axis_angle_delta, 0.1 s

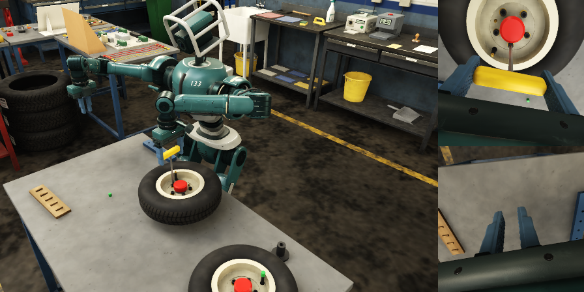R 419 -322 243, 0 1 -100, -100 3 0, 20. L 432 217 232, 0 2 -100, 100 -1 0, 84. Base. Camera 1142 1002 922, -66 -53 -53, -63 78 1

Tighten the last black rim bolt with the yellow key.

right position: 0.0 0.0 0.0
left position: -0.1 0.0 0.0; rotation: 0.01 -0.02 1.00 29.0; gripper: 7.5
base: 0.0 0.0 0.0
